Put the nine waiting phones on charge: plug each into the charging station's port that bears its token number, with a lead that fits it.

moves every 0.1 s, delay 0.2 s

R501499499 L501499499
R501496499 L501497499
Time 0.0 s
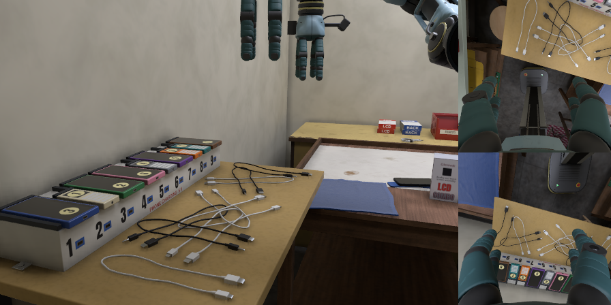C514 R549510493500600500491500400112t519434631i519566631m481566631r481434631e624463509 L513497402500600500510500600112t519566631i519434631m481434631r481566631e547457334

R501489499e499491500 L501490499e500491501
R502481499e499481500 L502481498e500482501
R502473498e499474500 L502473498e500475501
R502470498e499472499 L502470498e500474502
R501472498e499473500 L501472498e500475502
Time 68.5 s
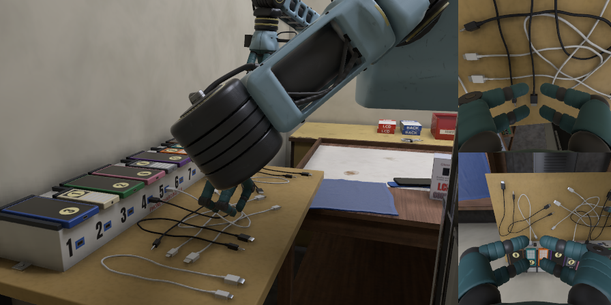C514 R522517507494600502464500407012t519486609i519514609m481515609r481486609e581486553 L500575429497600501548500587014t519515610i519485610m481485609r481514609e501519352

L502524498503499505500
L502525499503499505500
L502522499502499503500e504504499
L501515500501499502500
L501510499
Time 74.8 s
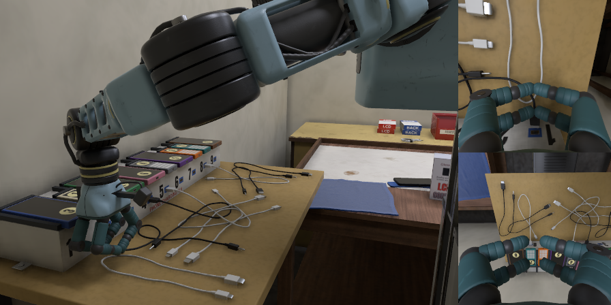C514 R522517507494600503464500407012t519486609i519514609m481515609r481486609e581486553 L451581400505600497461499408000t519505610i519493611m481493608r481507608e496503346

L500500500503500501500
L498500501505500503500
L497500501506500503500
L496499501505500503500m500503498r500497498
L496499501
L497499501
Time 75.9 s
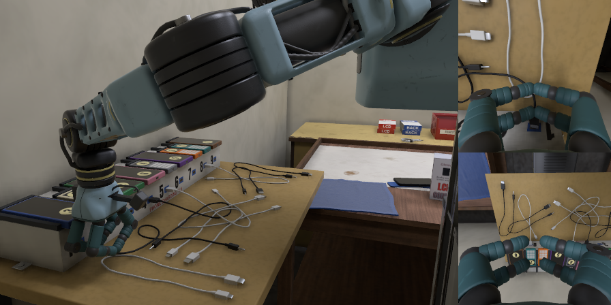C514 R522517507494600503464500407012t519486609i519514609m481515609r481486609e581486553 L449581401502600504461504408000t519505610i519493611m481494608r481506608e496503344

Lt500495497i500506496m500502499r500498499
Lt500498498i500504497m500501500r500499500
Li500503497m500501500
Lm500500499r500500499
Lt500498498
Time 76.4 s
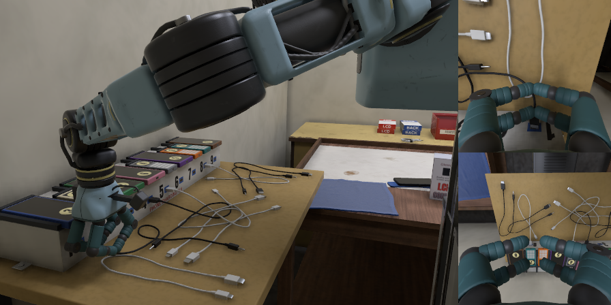C514 R522517507494600503464500407012t519486609i519514609m481515609r481486609e581486553 L449581401501600504461504408000t519504610i519493611m481494608r481506608e496503344

L499499501502500498500t500499498i500503497m500500499r500500499
L497498502503500496500
L495497503505499494500
L494496503505499492500
L493496504506498492500i500502498
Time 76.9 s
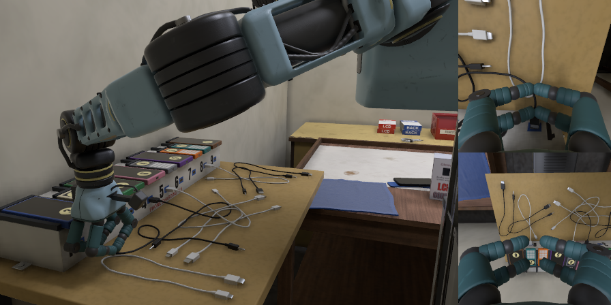C514 R522517507494600503464500407012t519486609i519514609m481515609r481486609e581486553 L448581401503600505462506408000t519505609i519493610m481493607r481507608e496503344

L493497505505499493500t500499499r500497499
Lm500501500
Lt500501499i500502498
hold
hold
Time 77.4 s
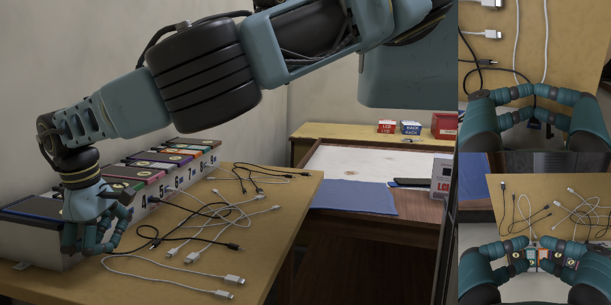C514 R523517507493600503464500407012t519486609i519514609m481515609r481486609e580486553 L448580402514598512465516408000t519505609i519493609m481492609r481506607e495504347

hold
hold
hold
hold
L497499501t500499500
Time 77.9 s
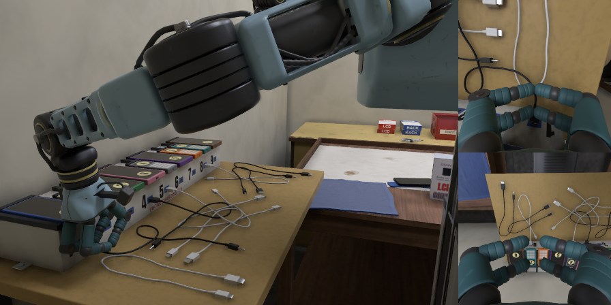C514 R522517507493600503464500407012t519486609i519514609m481515609r481486609e580486553 L447580402514598513465517408000t519507608i519493609m481493609r481506608e495504348

L496499501
L496499502
L495500502t500499499
Li500502499
hold
hold
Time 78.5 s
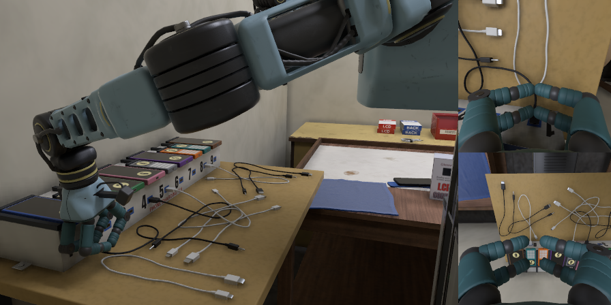C514 R523517507493600503464500407012t519486609i519514609m481515609r481486609e580486553 L447580402514598513465517408000t519507609i519493609m481492609r481506608e495504348

L495499502
hold
L494499502
hold
hold
L494500503
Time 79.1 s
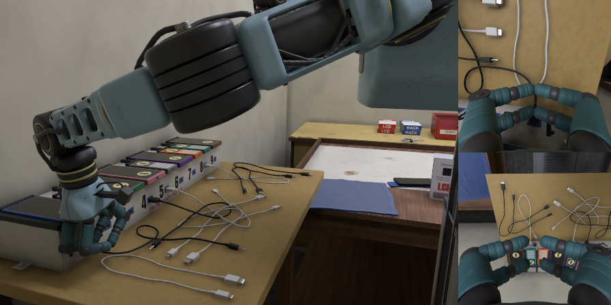C514 R523517507493600503464500407012t519486609i519514609m481515609r481486609e580486553 L447580402514598513464517408000t519506608i519493609m481492609r481506608e495504348

hold
hold
R498505497500505500500 L495500502
R497510494499512499500 L497500501t500504501i500497500m500498500r500504501
R496519487499524499500 L499500500t500513501i500488501m500490500r500511502
R496526481499534498500 L501500499t500515501i500482501m500485501r500516502
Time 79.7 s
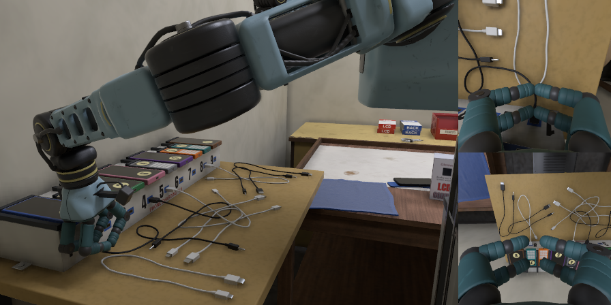C514 R523518506493600503462500408012t519486609i519514609m481515609r481486609e580486553 L447580402514598513465517408000t519507608i519493609m481492609r481506608e495504348

R496531476499542498500e480511492 Lt500514500m500485500r500517502
R496533473498546498500 L502500497m500491500r500516503
R495534473498548499500 L503499498r500508501
R496535474498548500500 L504496498t500501500i500499499r500502500
R496535476498548500500 L505491499501500501500r500499500
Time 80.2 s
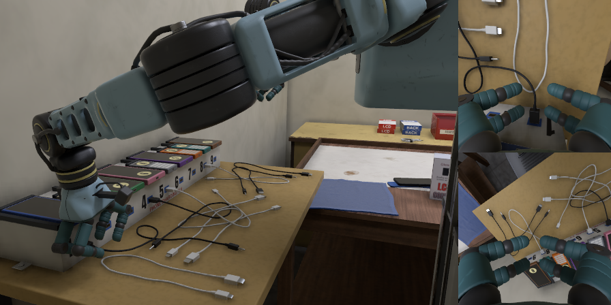C514 R520531496499600503415501448012t519486609i519514609m481515609r481486609e572492550 L447580402514598513464517408033t519524609i519476610m481477609r481524609e495504347

R495535478497548500500 L506484499501500502500t500499500i500501500
R494535479497548501500 L510474497501499503500i500501500e505487483
R493535480497549501500 L514464497501499503500t500499500e507482479
R494536481498549501500 L522453498500500503500i500501500e509479476
R494536482498548502500 L529446501499500502500t500495500i500505500m500505500r500495500e510480478
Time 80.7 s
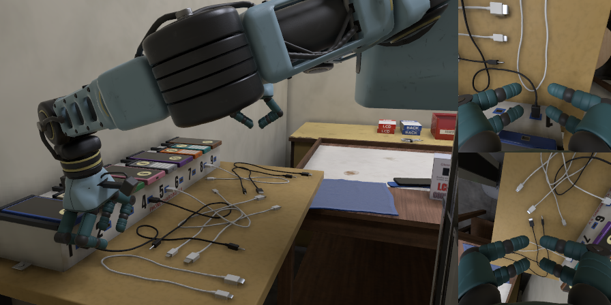C514 R517547487501600500401501517012t519486609i519514609m481515609r481486609e566501544 L449572401510598514465517408032t519524609i519476609m481477609r481523609e497500341

R495537482498544502500 L535443507497500503500e509479481
R495538483498539502500 L539442513497500503500t500495500i500505500m500505500r500495500
R496541482499528502500e496520486 L541442517496500504500t500495500i500505500m500505500r500495500
R497543482499517502500 L542442518496500504500t500499500i500501500m500501500r500499500
R497538484500508502500 L542443518495500505500t500496498i500506497m500506497r500494497
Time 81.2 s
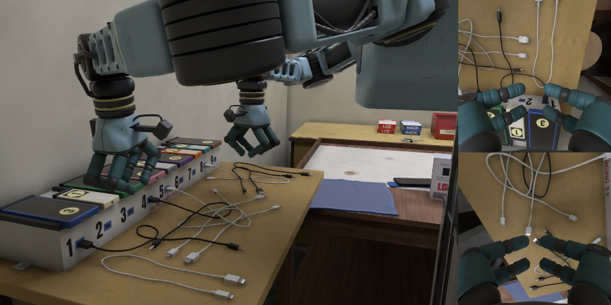C514 R514563479499600498430501572012t519486609i519514609m481515609r481486609e563511538 L464548404504599511464512407020t519518609i519482609m481482609r481518609e501491332

R498530488 L542443519496500505500t500498500i500503500m500502500r500497500
R499518493 L542445518496499504500t500497498i500505497m500505497r500495497
R501509496499500501500 L539449517496499504500t500501501i500499501m500499501r500501501
R501503499 L531459514496500503500t500500501i500499501m500500501r500501501
L522471510497500502500i500499502
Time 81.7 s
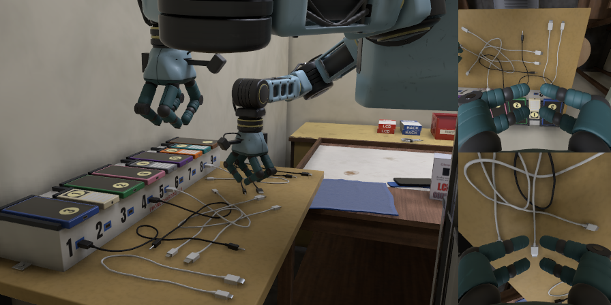C514 R512575474498600498436500577012t519486609i519514609m481515609r481486609e562516534 L479526410496600506464504407012t519514608i519486607m481486608r481513608e500486333

L513484506
hold
hold
hold
R501505500
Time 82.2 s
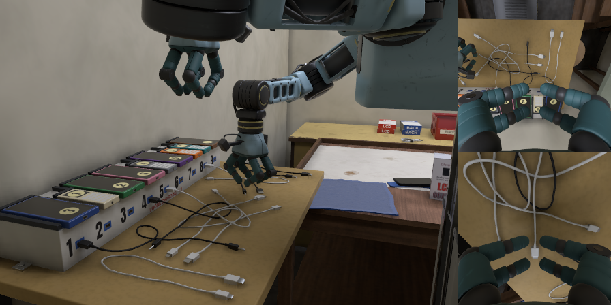C514 R512576473498600498436500577012t519486609i519514609m481515609r481486609e562517534 L486517413493600503464500407013t519515609i519485609m481486609r481515609e496483338

R501511500
R501520500
R501525500 L501499500
R501526500
R501522500
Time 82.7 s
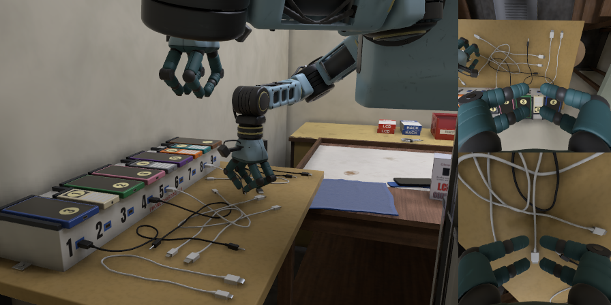C514 R512581473498600498436500577012t519486609i519514609m481515609r481486609e563519533 L486517413494600503464500407013t519515609i519485609m481486609r481515609e496483339

R501516500
R501509500
hold
hold
R501501500t500505500i500495500m500496501r500504501
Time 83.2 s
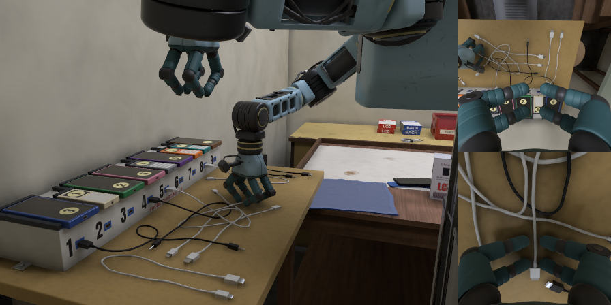C514 R512588473498600498436500577012t519486609i519514609m481514609r481486609e563521531 L486517413494600503464500407013t519515609i519485609m481486609r481515609e496483339

hold
Rt500505500i500495500m500496501r500504501
Rt500505500i500495500m500496501r500504501
Rt500505499i500495500m500496500r500504500
Rt500505500i500495500m500496501r500504501
Rt500506500i500495500m500501501r500499501
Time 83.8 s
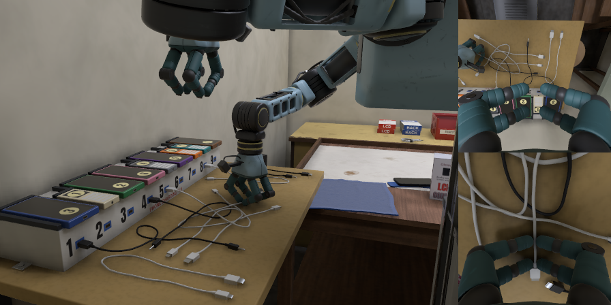C514 R512588473498600498436500577001t519492609i519509609m481510609r481490609e563521531 L486517413494600503464500407013t519515609i519485609m481486609r481515609e496483339

Rt500506499i500494499m500501500r500499500
R501502501t500504497i500494496m500495497r500505497
Rt500504496
Rm500494497
hold
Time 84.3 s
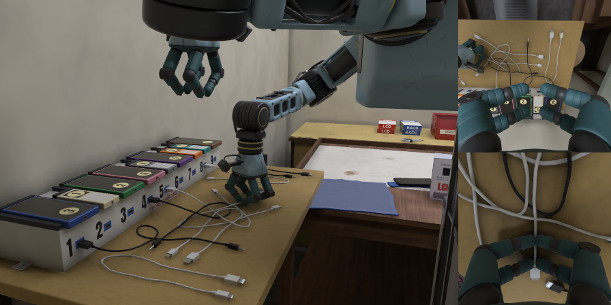C514 R512588473497600498436500576000t519495611i519508611m481509609r481492609e563521532 L486517413493600503464500407013t519515609i519485609m481486609r481515609e496483339

hold
hold
R501502501
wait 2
R501500501
R501497501
R501489501
R502482500
R502479500e495491504
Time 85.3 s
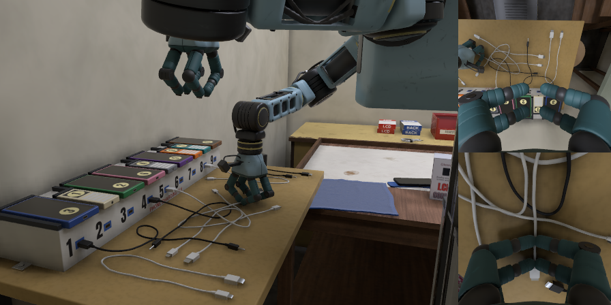C514 R512588473498600498436500577000t519494610i519507610m481507609r481493609e563521532 L486517413494600503464500407013t519515609i519485609m481486609r481515609e496483339

R502482500
R501489500
hold
hold
hold
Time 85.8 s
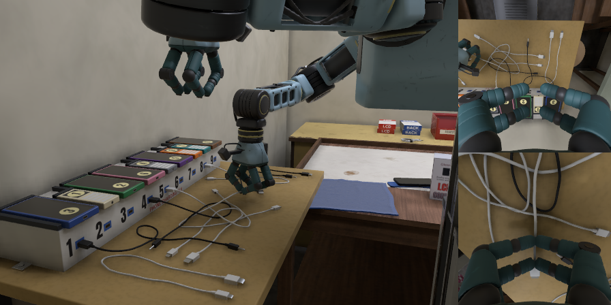C514 R512581473497600498436500577000t519494610i519507610m481507609r481493609e562518533 L486517413494600503464500407013t519515609i519485609m481486609r481515609e496483339

hold
hold
R501499501
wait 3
R496500502500498500500
R491499503501494500500
R485498504501484500500
R482496504501474500500
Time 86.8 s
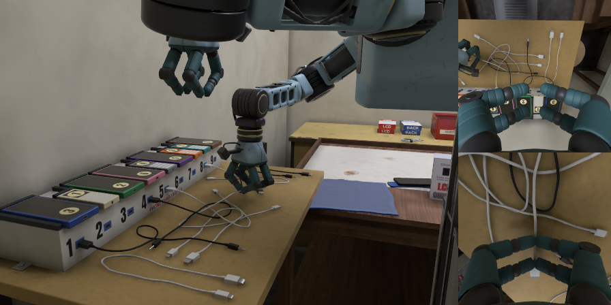C514 R511580474498600498434500575000t519494610i519507610m481507609r481493609e562518533 L486517413494600503464500407013t519515609i519485609m481486609r481515609e496483339

R481495505501463500500
R483493505501456500500
R484493505501452500500
R485493506501451500500
R486494507501450500500e488485499
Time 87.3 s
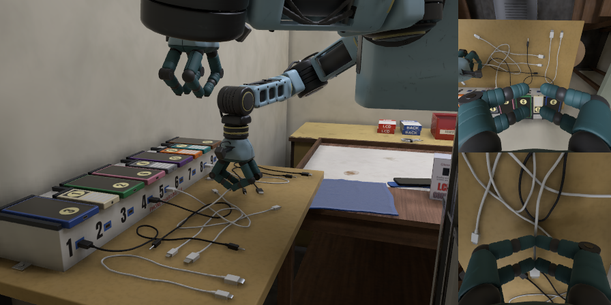C514 R504579476499600499407500538000t519494610i519507610m481507609r481493609e557515532 L486517413494600503464500407013t519515609i519485609m481486609r481515609e496483339

R486495509501450501500e489485500
R486498510501450501500e490486499
R485500511501450501500
R485502512501450501500
R484502512501451501500
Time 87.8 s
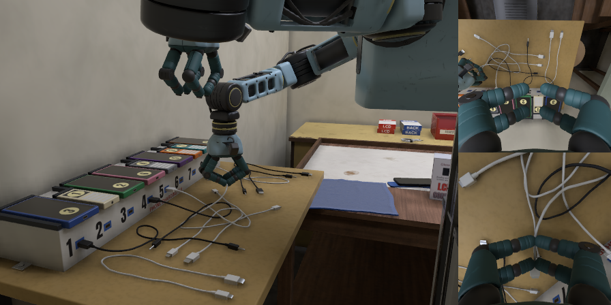C514 R497577480499600500406499465000t519494610i519507610m481507609r481493609e553509532 L486517413493600503464500407013t519515609i519485609m481486609r481515609e496483339

R483503513501453501500
R481504514501457501500
R481506513501468501500
R482507511500479501500
R486506507500489501500
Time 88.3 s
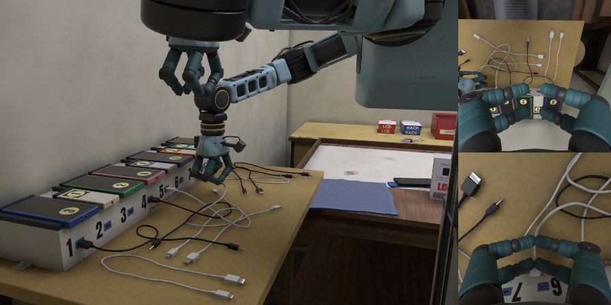C514 R489579485499600500451499413000t519494610i519507610m481507609r481493609e550506531 L486517413494600503464500407013t519515609i519485609m481486609r481515609e496483338

R491504505
R495501502
hold
hold
hold
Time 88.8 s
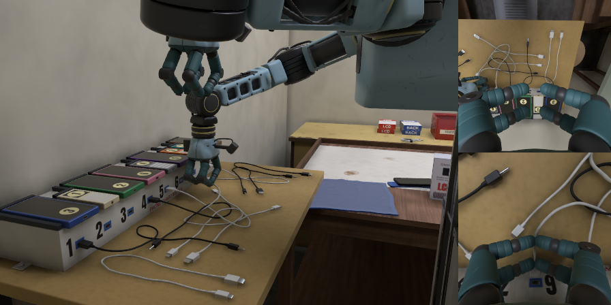C514 R484581488498600500464499407000t519494610i519507610m481507609r481493609e548506528 L486517413494600503464500407013t519515609i519485609m481486609r481515609e496483338

R500500500500500504500
R498500501500500507500
R497500501500500508500
R496499501500500507500
R496500502
R497500502
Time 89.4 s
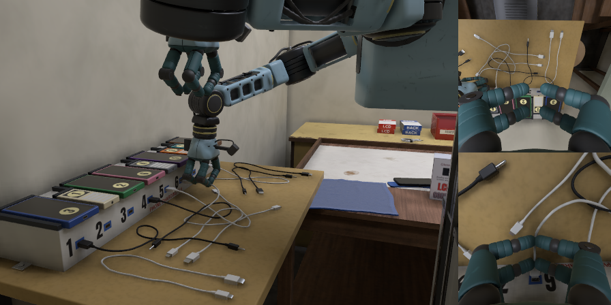C514 R483581488492600500464497407000t519494610i519507610m481507609r481493609e549506530 L486517413494600503464500407013t519515609i519485609m481486609r481515609e496483338

hold
R499499501
hold
hold
R498499502
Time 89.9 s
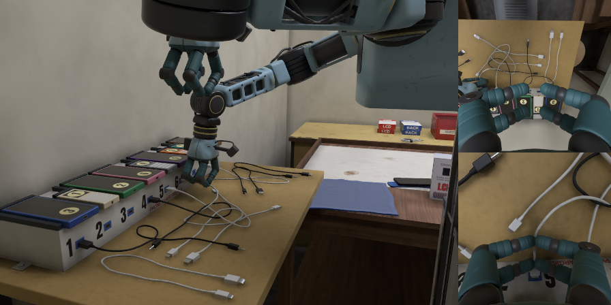C514 R482581488488599500464496407000t519494610i519507610m481507609r481493609e549506530 L486517413493600503464500407013t519515609i519485609m481486609r481515609e496483339

R496499502499501500500
R494499503498501500500
R493500503
R492500504498500500500
R492500504
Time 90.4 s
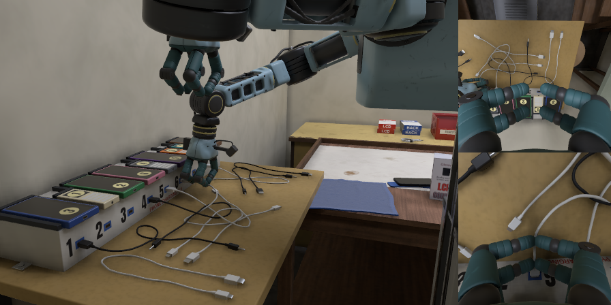C514 R481581489488599499463495407000t519494610i519507610m481507609r481493609e549506530 L487517413493600503464500407013t519515609i519485609m481486609r481515609e496483339

hold
R495500502
hold
hold
hold
